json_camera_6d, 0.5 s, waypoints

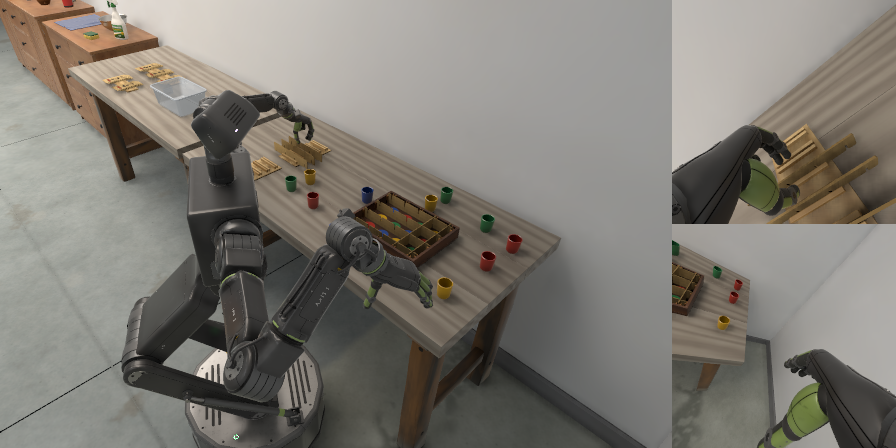R 122 156 967, 0 79 62, 98 -14 17, 96, tips 15 -12 123, 21 106 124, 4 106 125, -13 107 122, -28 104 102. L -138 -362 1988, 0 79 61, -75 41 -53, 37, tips 15 -21 124, 24 -73 125, 6 -73 126, -10 -41 66, -21 -39 60. Base. Camera 1012, 0 -79 -62
{"right": {"position": [0.122, 0.156, 0.967], "rotation": [-0.216, -0.601, 0.769, 0.976, -0.136, 0.168], "gripper": 0.096, "thumb": [0.015, -0.012, 0.123], "index": [0.021, 0.106, 0.124], "middle": [0.004, 0.106, 0.125], "ring": [-0.013, 0.107, 0.122], "little": [-0.028, 0.104, 0.102]}, "left": {"position": [-0.138, -0.362, 1.988], "rotation": [0.666, 0.451, -0.594, -0.746, 0.408, -0.527], "gripper": 0.037, "thumb": [0.015, -0.021, 0.124], "index": [0.024, -0.073, 0.125], "middle": [0.006, -0.073, 0.126], "ring": [-0.010, -0.041, 0.066], "little": [-0.021, -0.039, 0.060]}, "base": [0.000, 0.000, 0.000]}

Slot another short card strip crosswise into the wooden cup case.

{"right": {"position": [0.122, 0.156, 0.967], "rotation": [-0.216, -0.601, 0.770, 0.976, -0.136, 0.167], "gripper": 0.096, "thumb": [0.015, -0.012, 0.123], "index": [0.021, 0.106, 0.124], "middle": [0.004, 0.106, 0.125], "ring": [-0.013, 0.107, 0.122], "little": [-0.028, 0.104, 0.102]}, "left": {"position": [-0.136, -0.361, 1.987], "rotation": [0.666, 0.452, -0.593, -0.746, 0.409, -0.526], "gripper": 0.037, "thumb": [0.015, -0.021, 0.125], "index": [0.024, -0.073, 0.126], "middle": [0.006, -0.072, 0.126], "ring": [-0.010, -0.040, 0.066], "little": [-0.021, -0.039, 0.059]}, "base": [0.000, 0.000, 0.000]}
